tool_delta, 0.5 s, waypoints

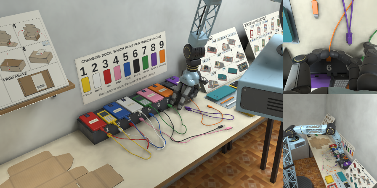R 198 798 1353, -9 100 1, -77 -6 -64, 0, tips 0 -12 159, 30 108 169, 0 7 161, -30 103 172. Base. Camera 822, -4 48 88, 100 8 0

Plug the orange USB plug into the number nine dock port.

R490500498492500497501t500506497i500505497m500491494r500510494 B500500500
